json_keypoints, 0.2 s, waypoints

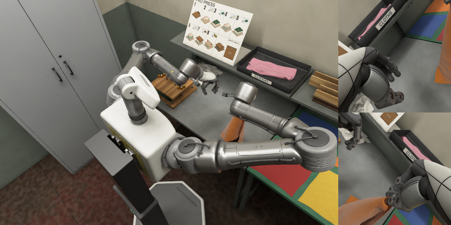R 531 -169 1139, 1 0 -100, 94 35 0, 0, tips 17 41 135, 27 52 135, 5 51 134, -11 46 60. L 542 54 1089, -1 1 -100, -91 41 1, 33, tips 14 -25 134, 27 -76 137, 7 -73 136, -11 -43 71. Base. Camera -182 -551 2050, 37 53 -76, 71 -69 -14
{"right": {"points": [530.7, -168.2, 1258.6, 522.0, -172.0, 1138.5, 540.8, -165.0, 1138.6], "thumb": [16.8, 40.6, 134.9], "index": [26.5, 52.4, 135.2], "middle": [4.5, 50.9, 134.4], "ring": [-10.7, 46.1, 60.4]}, "left": {"points": [543.5, 53.5, 1208.5, 518.1, 65.1, 1088.8, 566.6, 43.5, 1088.3], "thumb": [14.4, -25.1, 133.8], "index": [27.5, -75.8, 136.6], "middle": [6.7, -73.1, 135.6], "ring": [-10.6, -43.3, 70.8]}, "base": [0.0, 0.0, 0.000]}

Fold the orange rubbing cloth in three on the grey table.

{"right": {"points": [530.1, -196.9, 1245.1, 520.9, -201.3, 1125.1, 538.6, -191.8, 1125.1], "thumb": [19.8, 63.1, 125.9], "index": [22.3, 42.3, 131.3], "middle": [5.8, 44.3, 130.2], "ring": [-10.6, 45.4, 61.0]}, "left": {"points": [550.0, 34.3, 1141.3, 529.1, 51.5, 1021.4, 569.8, 16.8, 1021.2], "thumb": [14.1, -25.4, 133.1], "index": [25.8, -74.7, 135.7], "middle": [6.8, -73.7, 135.6], "ring": [-10.6, -43.2, 71.6]}, "base": [-0.4, 0.7, 0.000]}
